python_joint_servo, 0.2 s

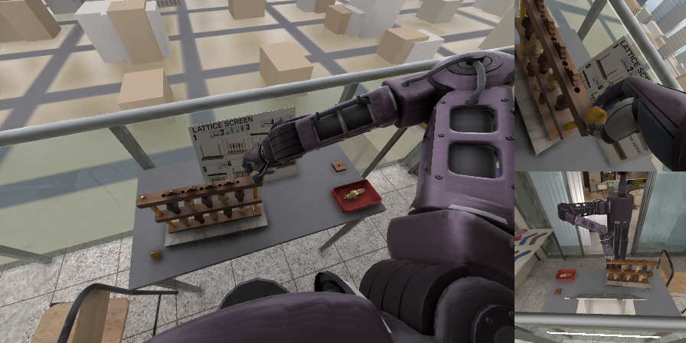R joints 105 48 -122 132 51 -54 72, 416 -93 280, -8 -4 -100, 89 46 -9, 20, tips 12 23 104, 20 57 105, 5 56 105, -9 36 47, -18 35 43. Torso joints 811. Base. Head -15 54. Camera 122 -23 722, 56 -14 -81, -25 -97 0
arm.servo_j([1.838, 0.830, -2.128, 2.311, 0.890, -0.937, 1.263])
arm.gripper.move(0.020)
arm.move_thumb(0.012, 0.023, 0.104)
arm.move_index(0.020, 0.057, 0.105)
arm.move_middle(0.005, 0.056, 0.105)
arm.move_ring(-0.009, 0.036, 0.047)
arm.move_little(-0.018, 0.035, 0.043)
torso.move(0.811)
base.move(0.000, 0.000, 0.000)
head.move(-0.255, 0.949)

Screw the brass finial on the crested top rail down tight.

arm.servo_j([1.809, 0.683, -2.086, 2.346, 0.866, -1.304, 1.871])
arm.gripper.move(0.006)
arm.move_thumb(0.018, 0.047, 0.094)
arm.move_index(0.018, 0.044, 0.101)
arm.move_middle(0.005, 0.046, 0.101)
torso.move(0.810)
